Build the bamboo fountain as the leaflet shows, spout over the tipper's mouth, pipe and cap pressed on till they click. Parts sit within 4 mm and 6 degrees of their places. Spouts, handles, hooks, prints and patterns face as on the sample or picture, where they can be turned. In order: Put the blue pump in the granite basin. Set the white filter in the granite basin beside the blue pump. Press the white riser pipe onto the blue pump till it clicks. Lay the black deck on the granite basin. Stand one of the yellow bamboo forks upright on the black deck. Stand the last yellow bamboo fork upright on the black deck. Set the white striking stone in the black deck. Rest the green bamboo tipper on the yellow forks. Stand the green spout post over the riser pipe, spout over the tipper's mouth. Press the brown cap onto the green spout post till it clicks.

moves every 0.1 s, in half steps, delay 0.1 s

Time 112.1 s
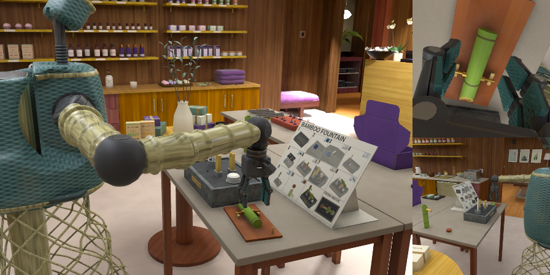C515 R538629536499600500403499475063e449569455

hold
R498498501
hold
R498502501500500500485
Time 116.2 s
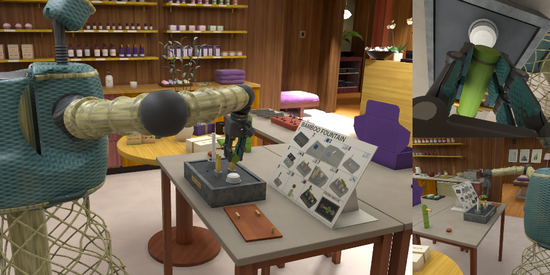C515 R524609596490597523406498465030e475544476

R496520517
R498516507
R498510501
hold
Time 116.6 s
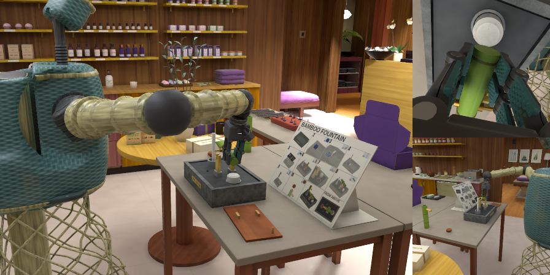C515 R524613598489596525407499464030e476545477

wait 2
R500500503
R501504502
R500508500
R498510501
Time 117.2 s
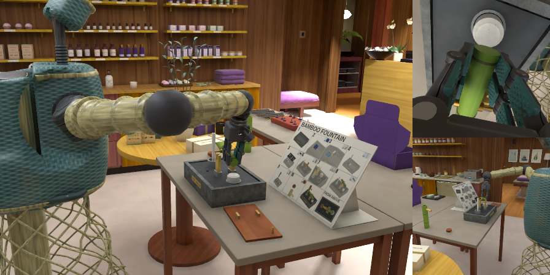C515 R524614598489596525407499464030e476545477

R498510501
R498508501
R498508501
R498510501
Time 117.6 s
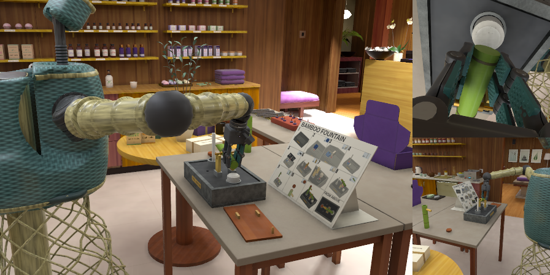C515 R524616598489596525407499464030e476546477

R500510500
R500510500
R498510501
R498510501
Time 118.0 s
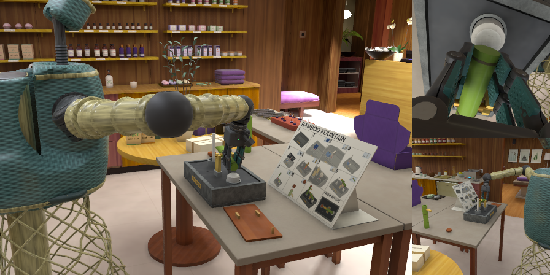C515 R524618598489596525407499464030e476546477

R498510501
R500510500
R500508500
hold
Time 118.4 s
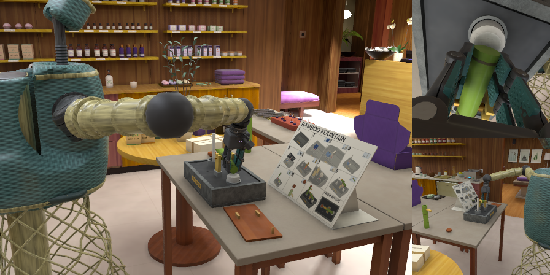C515 R524620598489596525407499464030e477547477

R498500501500500500500
hold
hold
R498500501500500500517
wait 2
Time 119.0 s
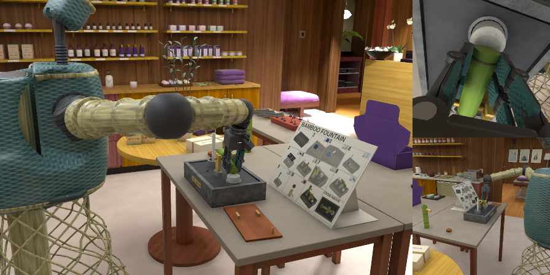C515 R524621598489596526407499465044e476547477

hold
hold
hold
R500478500500500500520
R500454503
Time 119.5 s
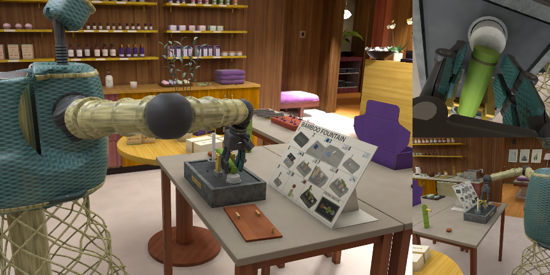C515 R524620598489596525407499464048e476547477

R502430514499502498500
R505416530497506500500
R512420558497514500500
R516438581497520500500
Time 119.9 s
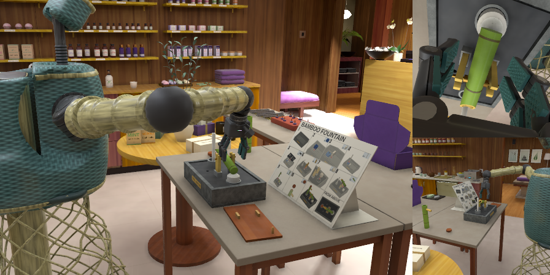C515 R525605602490596525405499468067e479539481

R517458595494526500500
R520472601494532500500e554446588
R520484604496534498500e550448594
R521490603496534498500e545446600
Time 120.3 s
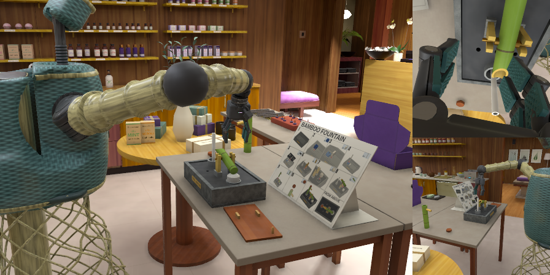C515 R529596623495597523401498488067e490526500

R522492604496534498500e542448606
R521496605494534500500e540454610
R521496605494532500500
R521496605494534500500
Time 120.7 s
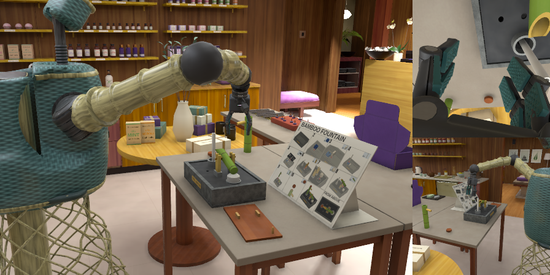C515 R534595645501598518401498513067e499515524

R522496604494534500500
R522496604497534500500
R521496605497534500500
R521496603496534501500
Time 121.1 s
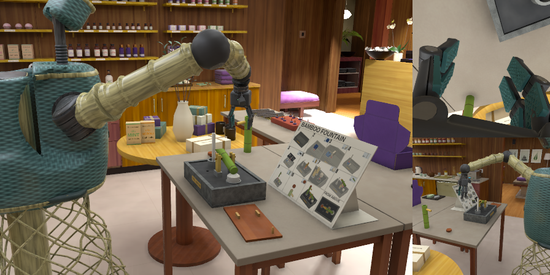C515 R538594668504599514407498538067e503509550

R521496603496534501500
R522498604496534501500
R522496604496532501500
R522496604497532503500
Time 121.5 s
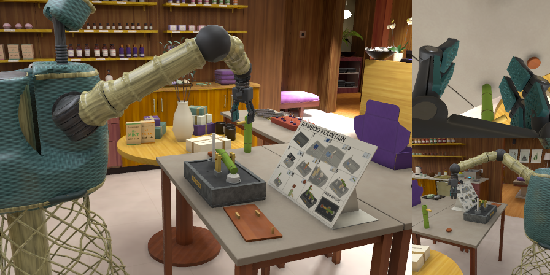C515 R543593690505600509420499560067e504507577

R522496604497534503500
R521496603497534503500
R520498604497534503500
R522496604497534503500
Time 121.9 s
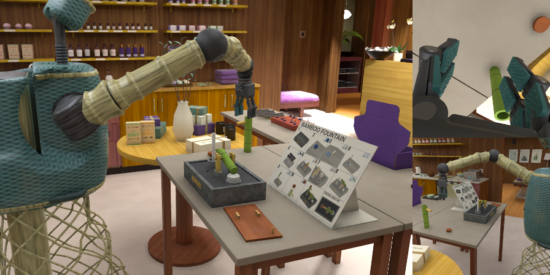C515 R547592713503600504437499578067e502511603

R522496604497534503500
R523496601498532504500
R519498591500530503500
R519498578498526501500
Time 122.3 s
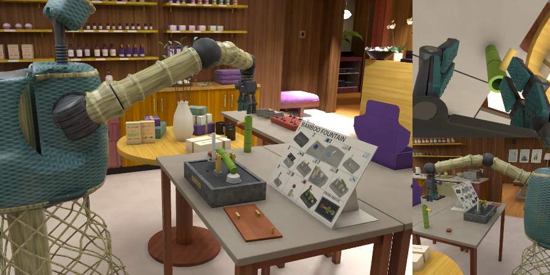C515 R552591737500600501461499592067e496522630

R513498559498518501500
R508500540500512500500
R507500518
hold
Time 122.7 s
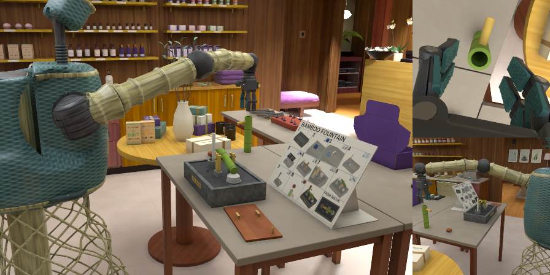C515 R554591747499600501470499595067e491531644

hold
R499500498500502500500
hold
R500500500500500500500
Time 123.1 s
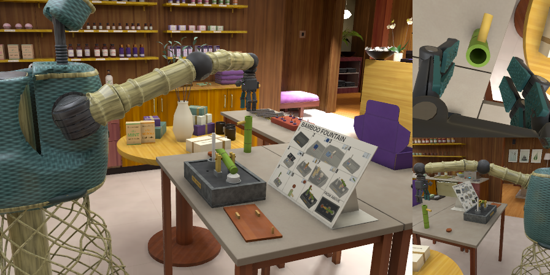C515 R554591747499600501471499596067e491530644

R502502499
R500514497
R502528496
R502544496
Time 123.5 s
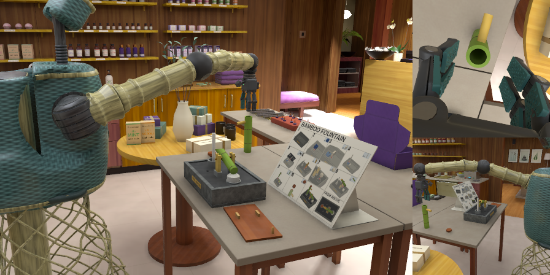C515 R554594746499600501470499596067e492531643

R502554496
R500554497
R497548500
R497536500
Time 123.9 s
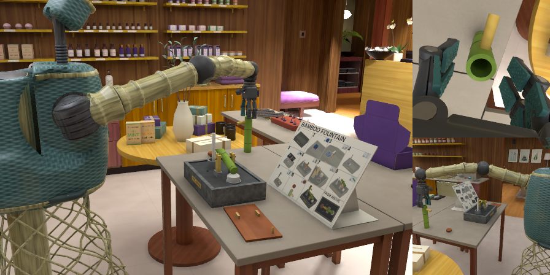C515 R554604746499600501470499596067e494536641

R500524500
R500512500
hold
hold
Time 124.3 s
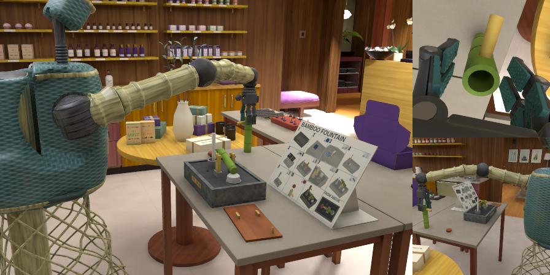C515 R554609746499600501470499596067e495537641

R498498501500500500464
hold
hold
R499500498
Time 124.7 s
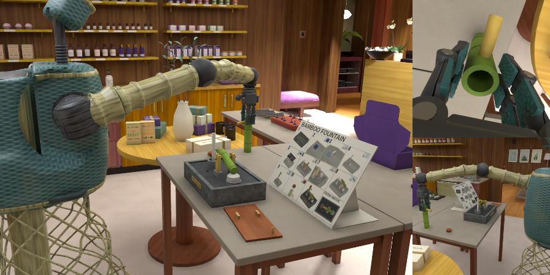C515 R554609746499600501470499596037e495537641

hold
hold
R500500500500500500494
hold
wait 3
